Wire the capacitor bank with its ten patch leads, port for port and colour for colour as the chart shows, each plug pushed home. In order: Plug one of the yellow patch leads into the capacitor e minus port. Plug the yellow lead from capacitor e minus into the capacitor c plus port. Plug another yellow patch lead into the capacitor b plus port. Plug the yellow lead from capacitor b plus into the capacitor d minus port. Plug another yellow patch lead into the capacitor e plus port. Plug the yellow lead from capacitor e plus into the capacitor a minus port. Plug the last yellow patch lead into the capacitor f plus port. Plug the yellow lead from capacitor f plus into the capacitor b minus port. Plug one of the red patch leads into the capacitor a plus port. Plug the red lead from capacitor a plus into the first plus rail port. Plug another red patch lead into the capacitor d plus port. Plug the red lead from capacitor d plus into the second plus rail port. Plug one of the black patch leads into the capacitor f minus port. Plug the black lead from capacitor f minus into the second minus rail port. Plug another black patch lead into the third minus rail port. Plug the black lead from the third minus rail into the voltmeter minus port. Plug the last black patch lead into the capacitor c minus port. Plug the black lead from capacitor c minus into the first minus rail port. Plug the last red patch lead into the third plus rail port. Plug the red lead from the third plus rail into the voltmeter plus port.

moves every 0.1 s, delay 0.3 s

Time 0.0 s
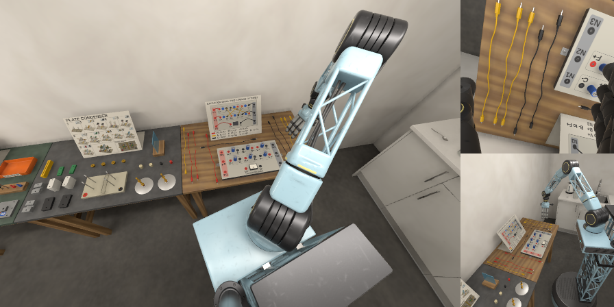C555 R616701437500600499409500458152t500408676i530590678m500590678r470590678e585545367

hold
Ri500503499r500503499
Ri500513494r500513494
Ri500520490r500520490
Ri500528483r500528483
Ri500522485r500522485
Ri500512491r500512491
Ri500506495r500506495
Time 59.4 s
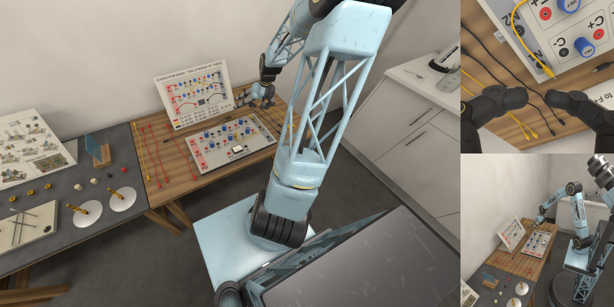C555 R539657438495598518400494505018t500478658i530625656m500519660r470623659e548510340

R492521513502487500500
R496512506502493500500
R498505502
hold
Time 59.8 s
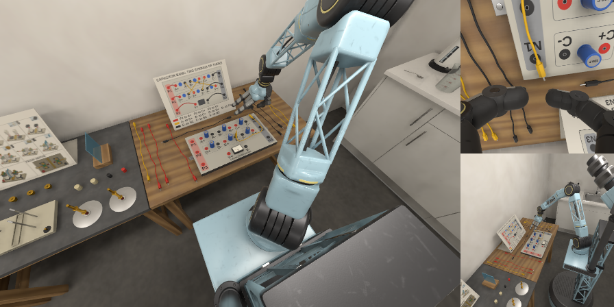C556 R535666445488598515405493469019t500478658i530625657m500520660r470622659e559519351

hold
R500501499
R501507497
R501514494
R501524490500499500500
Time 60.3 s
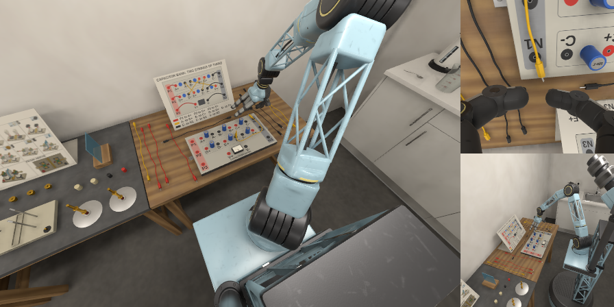C555 R535667446488598516406494467019t500478658i530625657m500520660r470622659e559520352

R501530488
R502530491500499500500
R501526496
R500519500
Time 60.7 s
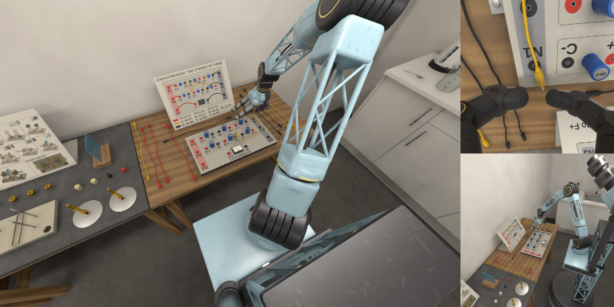C555 R535673444488598516406494466019t500478658i530625657m500520660r470622659e560521354

R499513500
R500506500500500500500
hold
Rt500499502
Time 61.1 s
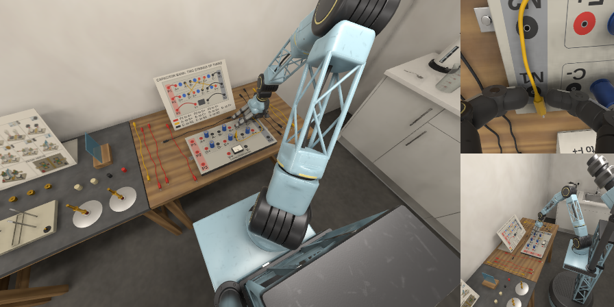C556 R535684441487598516406494465019t500478657i530625657m500520660r470622659e561526360

hold
Rt500500502m500498500r500503497
Rt500503502m500495500
hold
Rt500503501m500495500
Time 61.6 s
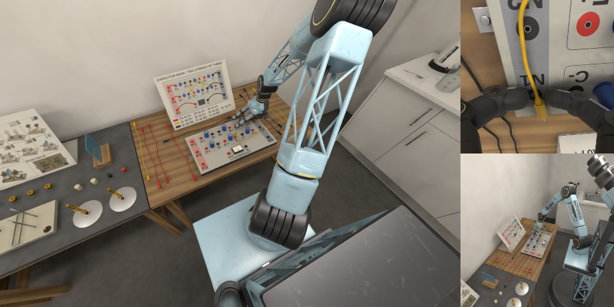C555 R535685442488598516406494465018t500479656i530625657m500520660r470622659e561526360

Rt500503501m500495500
Rm500495500
Rt500502501m500495500
Rt500503501m500495500
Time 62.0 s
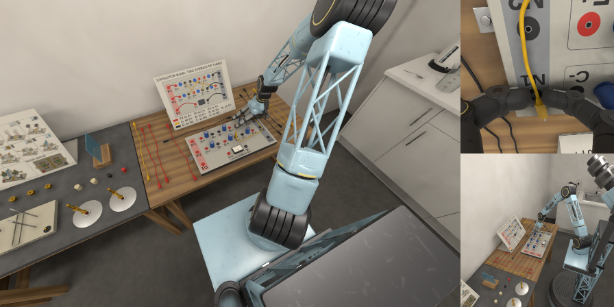C555 R536685442488598516406494465010t500481656i530625657m500515660r470621660e561526360

Rm500496500
Rt500503501m500496500
R500503499t500503501m500495500
Rt500503501
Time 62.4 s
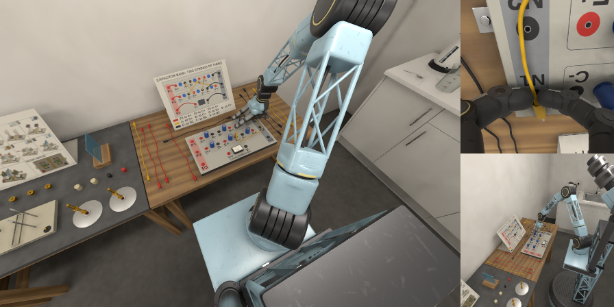C555 R535685442488598516406494465002t500484656i530625657m500509660r470621660e561526360

Rt500499501m500499500
Rt500502499i500499501m500495497r500502498
R500503499i500497502r500501499
R500497499i500497503r500500499
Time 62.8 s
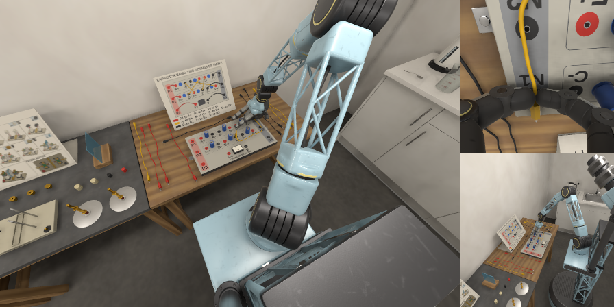C555 R535685442488598516406494465000t500485657i530625657m500508660r470621660e561526360

R500489499i500497502m500495498r500501499
R501476498i500495504r500501499
R501468497
R501470497i500495504r500502498
R501478498t500503499i500495503r500501499
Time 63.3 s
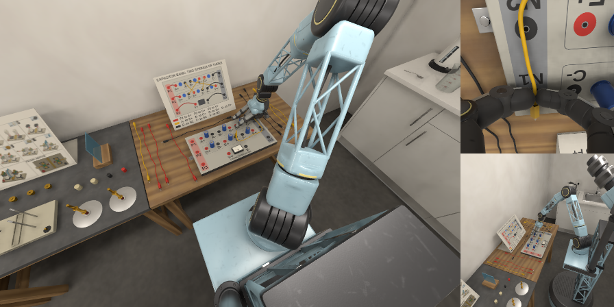C556 R535682441487598516406494465000t500485657i530621660m500507660r470617663e561524357

R500489499
Ri500498502
R500500500i500499501m500495497
hold
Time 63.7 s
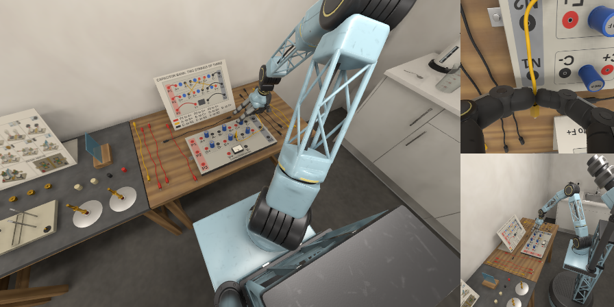C555 R536671440487598516406494465000t500485657i530614665m500507660r470615665e561519350

Ri500508493r500506496
Ri500513489
Ri500511491r500505496
Rr500509492
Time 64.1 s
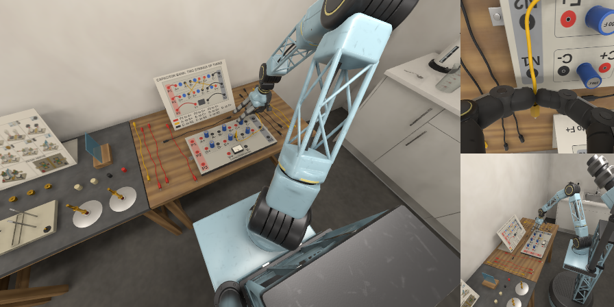C555 R536670440487598516406493465000t500485657i530613666m500507660r470614666e561519350

Ri500503498
hold
Rr500504496
hold
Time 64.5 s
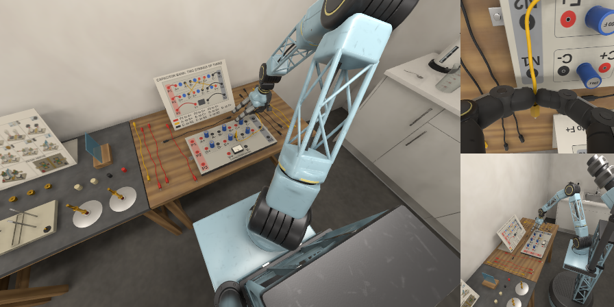C555 R536670440487598516406493465000t500485657i530626656m500507660r470624658e561519350

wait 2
R502492498497502499500
R504483495494505498500
R504470492489509497500
R503461489484512496500
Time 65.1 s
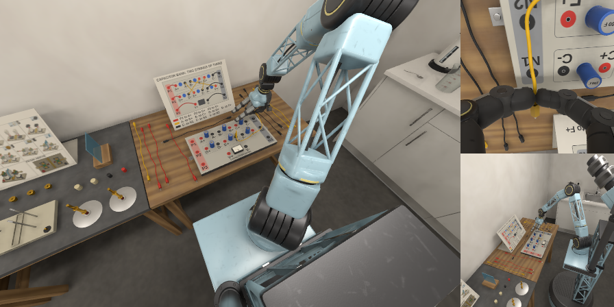C555 R536670440487598515406493466000t500485657i530626655m500507660r470624657e560519350

R496453489480515496500
R488450489477517496500
R476454491474519497500
R465461494472520499500
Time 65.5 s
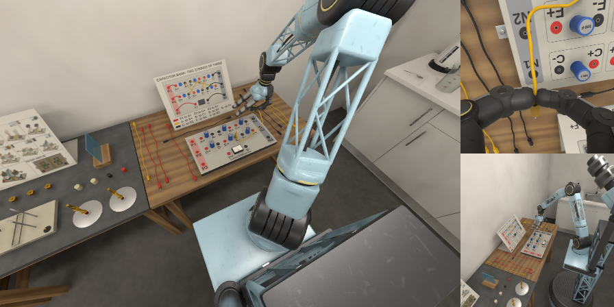C555 R538659437492600503403493477000t500486657i530626656m500507660r470624657e556516347

R457476497470521501500
R454491500470521503500
R458510504471520505500e491545553
R465523506473519507500e495550552
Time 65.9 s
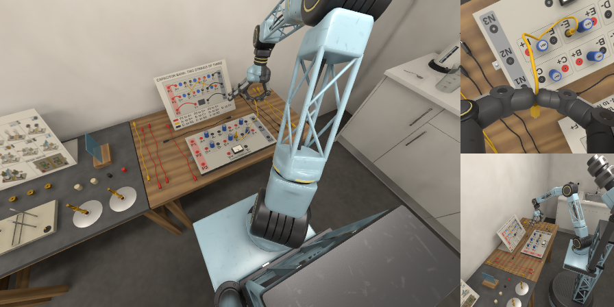C555 R529640432492595472400493506000t500486657i530626656m500507660r470624657e549517352

R472533506475519509500
R481540506476518510500
R488545506478518511500e516558540
R492547507480517511500e522558534
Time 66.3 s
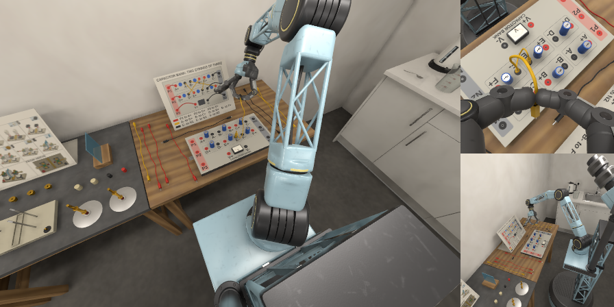C555 R510643433471574440408496540000t500486657i530626656m500507660r470625657e547539376

R495544505483516511500
R499535504487512509500
R500525503492509506500
R499513501496505503500
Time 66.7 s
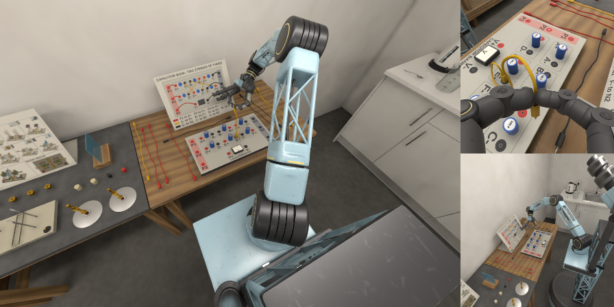C556 R504658435449552431419499559000t500486657i530626656m500507660r470625657e552557387

hold
hold
R500500500
R501500499501500500500
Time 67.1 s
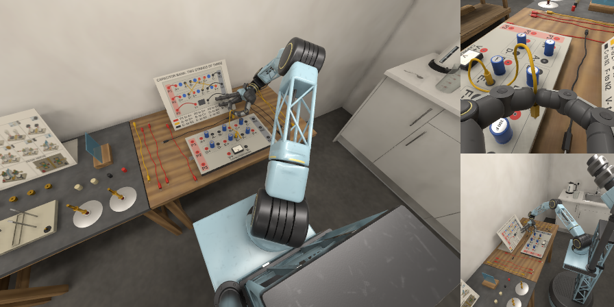C555 R504668436436537433428501569000t500486657i530626656m500507660r470625657e558570393

R503499493503500498500
R505497485505500496500
R506496480507500493500
R506498479507500493500
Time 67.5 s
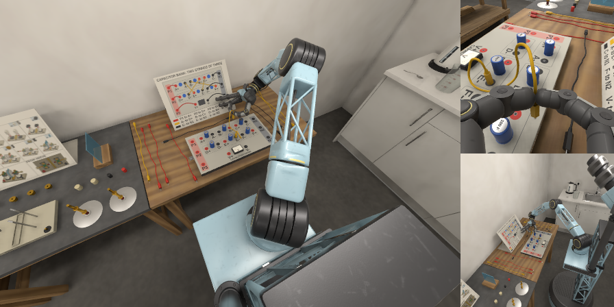C556 R504669436436537433428500569000t500486657i530626656m500507660r470625657e558569392

R503504485505500495500
R501508493
R500507499
hold
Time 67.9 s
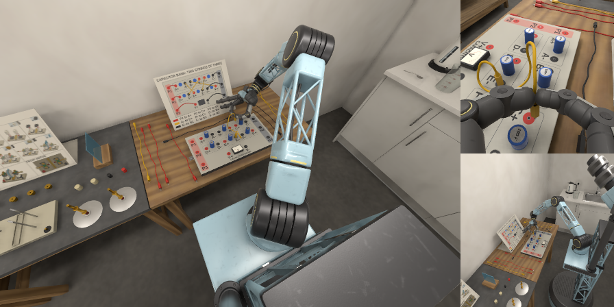C555 R506668429439547436428500569000t500486657i530626656m500507660r470625657e558558387

hold
hold
hold
R499502499
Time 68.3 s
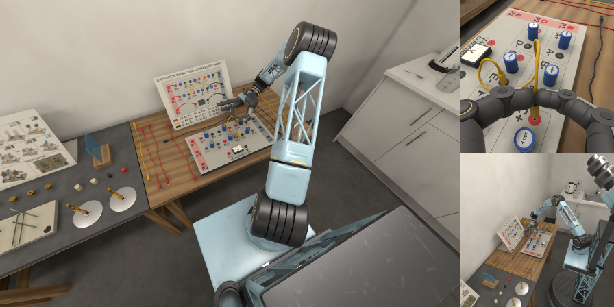C555 R506670427440549437428500569000t500486657i530626656m500507660r470625657e558557386

R499505499
R499507499
R499507499
R499507499
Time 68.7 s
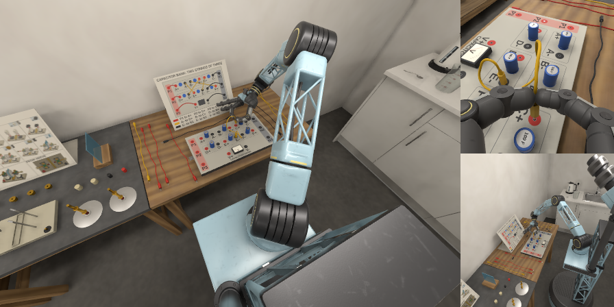C555 R506671427440550437428500569000t500486657i530626656m500507660r470625657e558557386

R499507499
R500505501501500501500
R502504502502500501500
R504504504503500502500
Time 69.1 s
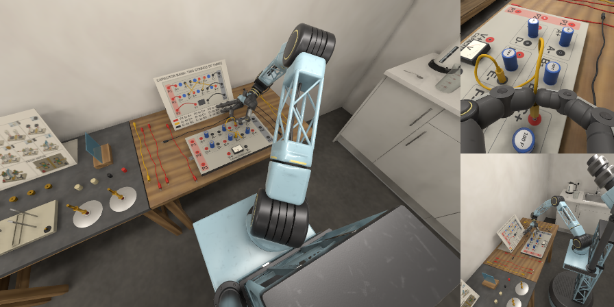C555 R506674427440549437428500569000t500486657i530626656m500507660r470625657e558559388

R504504504503500502500
R503506504503500502500
R503507503502500502500
R503510503
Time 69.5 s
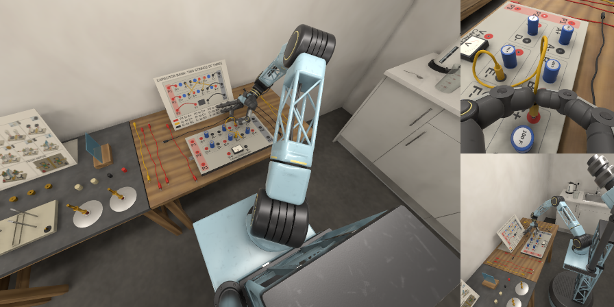C555 R506674428439550438428497569000t500485657i530626656m500507660r470625657e559559388

R503511503
R500510500
R497506498
R499505497
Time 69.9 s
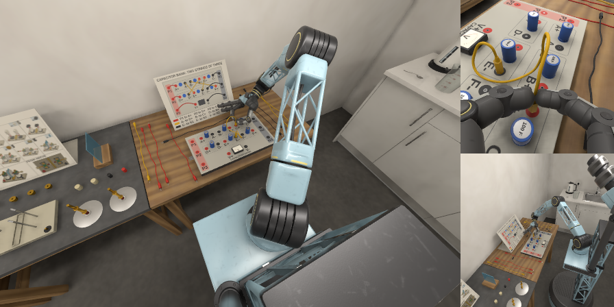C555 R507676429438550440428494569000t500485658i530626656m500508660r470625657e560562389

R501505498
R499505500
R498505502
R498505501
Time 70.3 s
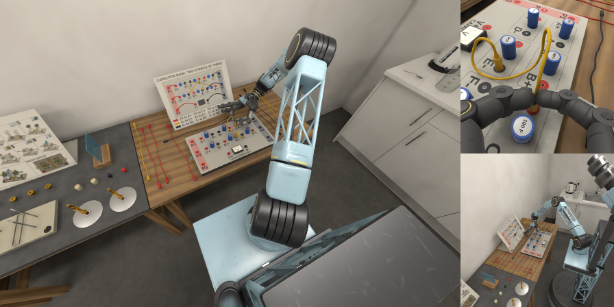C555 R507677429438550440428494569000t500485657i530626656m500508659r470625657e560562388

R499505500
R500505499
hold
hold
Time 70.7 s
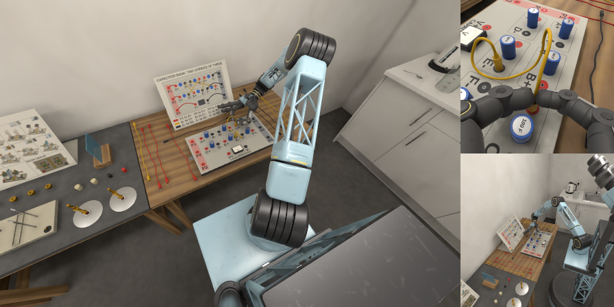C555 R507677429438550440428494569000t500484657i530626656m500508659r470625657e560562389

R499503500t500499501i500498501m500508501r500501499
R499501501t500495501m500513501
R500500502t500492501m500516501
R501498502t500492501m500509500
R506493505t500493501i500501500m500502500
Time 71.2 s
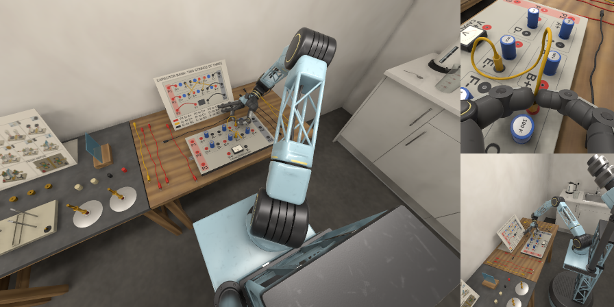C555 R507677429438550440428494569003t500484657i530624657m500510659r470624657e560562388

R510488510t500498500m500498500
R514482514501501500500t500501500
R515475515502502499500m500498500
R512462512504504497500
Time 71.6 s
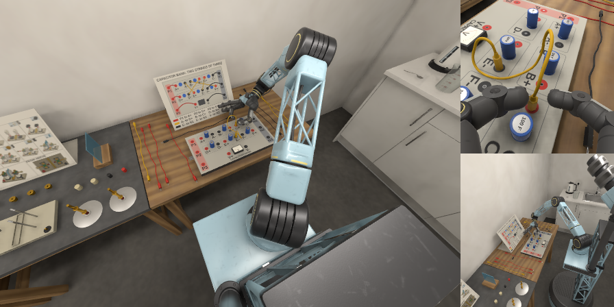C555 R508676430438550440428494569022t500477658i530625656m500522660r470624658e561561388

R506451507505506495500
R503445503507510492500e508449461
R505444501508514490500e521447451
R513450500509519488500e527448444
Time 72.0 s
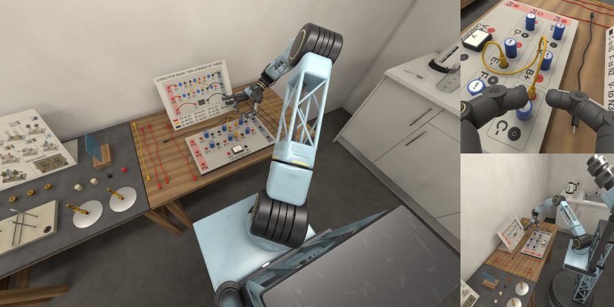C556 R514663436437554445431493572018t500478658i530625657m500519660r470624658e562551381

R518461499509523486500e523451440
R523478498509526485500e509454443
R529493497508529484500e492458448
R536508497506531483500
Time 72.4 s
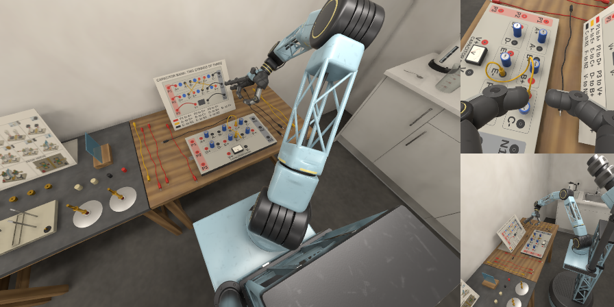C555 R516644437437568462444494583018t500478658i530625657m500519660r470624658e568535366

R541519496504532482500
R545527496501532482500
R548532496499532482500
R552535496498533482500
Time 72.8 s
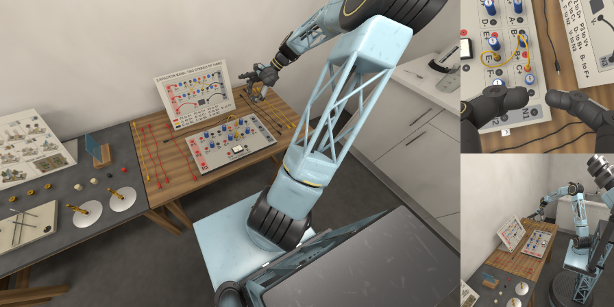C555 R528639437446584495480493598018t500478658i530625657m500519660r470624658e567517344

R554536496496533482500
R556535497494532483500
R557534498492531483500
R560531498490531484500
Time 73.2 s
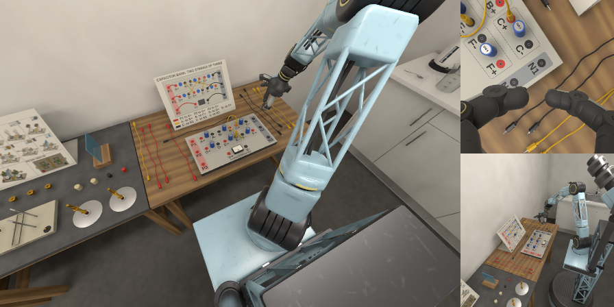C555 R549652436471595514525494597018t500478658i530625657m500519660r470624658e559511339

R562528499488531484500
R560523500487528486500
R553517501487524488500
R542511500490518491500
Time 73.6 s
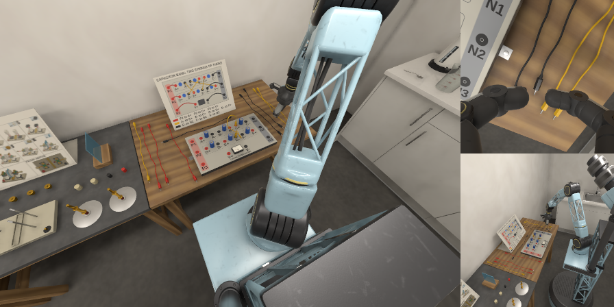C555 R573666434497599510565494576018t500478658i530625657m500519660r470624658e551515349

R529507500493512494500
R516504500495507496500
R506502500
hold
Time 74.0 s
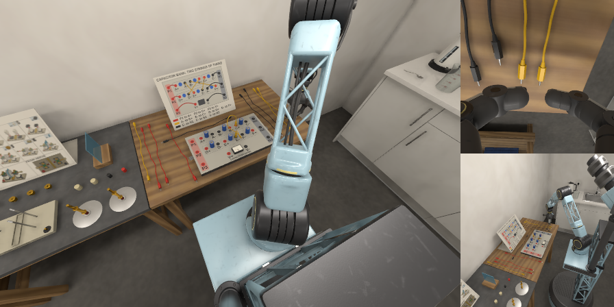C556 R596673433512599491587494550018t500478658i530625657m500519660r470624658e546527364

hold
R499506504
R496513508
R493523513
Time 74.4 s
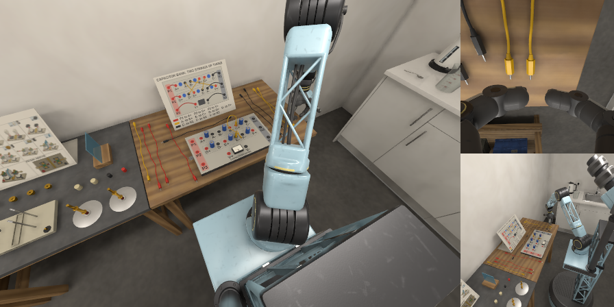C555 R600674433515598486589493544018t500478658i530625657m500519660r470624658e545530367

R492530515
R494531511
R497527506
R499519501
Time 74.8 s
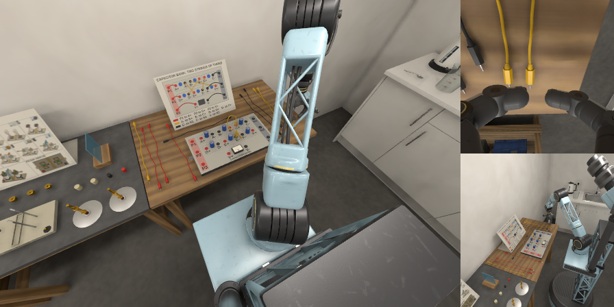C555 R599679436515598486589493544018t500478658i530625657m500519660r470624658e545534371

R500513500
R500507500
R501505499t500500501
hold
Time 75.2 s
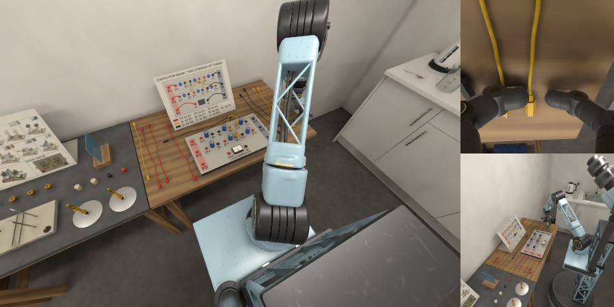C555 R597691440515598486589493545018t500478657i530625657m500519660r470624658e545542378

Rt500499502
Rt500500502m500499500r500501499
Rt500503502m500495501
Rm500495500
Rt500503501m500495500
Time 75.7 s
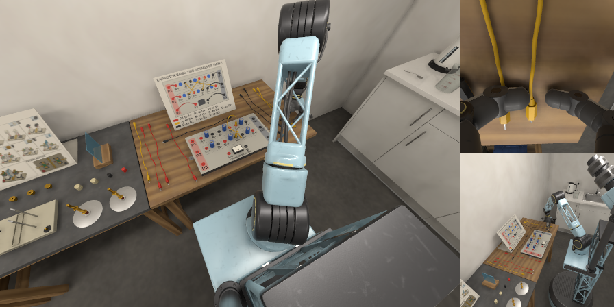C555 R597691440514598486589494545017t500479656i530625657m500519660r470624658e546542378

Rt500503501m500495500
Rt500503501m500495500
Rm500495500
Rt500503501m500495500
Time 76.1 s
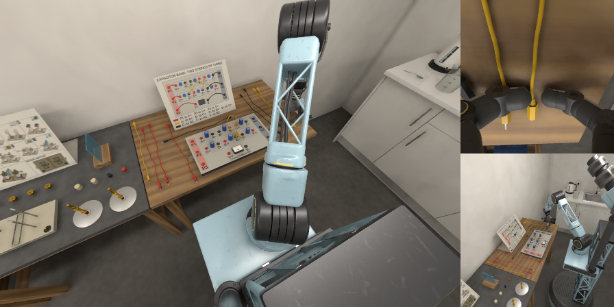C555 R597691440514598486589494545009t500481657i530625657m500514660r470623659e546541378

Rt500503501m500495500
Rt500504501m500495500
Rm500495500
Rt500504501
